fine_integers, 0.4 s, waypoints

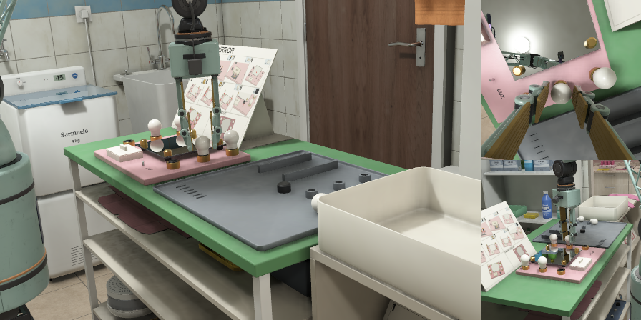R 512 -266 77, 0 0 -100, 88 -48 0, 47. Base. Camera -170 -1557 430, 50 82 -27, 84 -54 -7
51219,-26579,7732,27023,15997,-4,4741,0,0,0

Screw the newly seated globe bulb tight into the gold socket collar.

51224,-26586,7742,27075,15912,-5,3323,4,-7,-2
